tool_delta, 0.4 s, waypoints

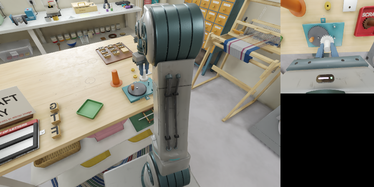R 18 436 570, 0 100 -1, 85 0 52, 21. Base. Head -23 47. Camera 568, 0 73 68, 100 0 0

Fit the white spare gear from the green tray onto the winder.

R498535524500501498479 B500500500 E500499
